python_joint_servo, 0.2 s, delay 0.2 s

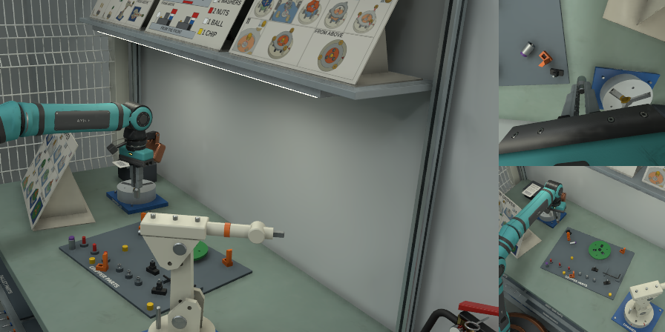R joints 10 10 86 0 83 -11, 752 -128 122, 0 -1 -100, -1 100 -1, 11. Base. Camera -455 -1405 797, 78 54 -33, 58 -81 4
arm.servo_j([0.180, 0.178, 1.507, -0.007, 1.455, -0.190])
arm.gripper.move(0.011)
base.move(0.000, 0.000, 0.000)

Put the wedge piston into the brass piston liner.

arm.servo_j([0.051, 0.300, 1.343, -0.002, 1.494, -0.061])
arm.gripper.move(0.000)
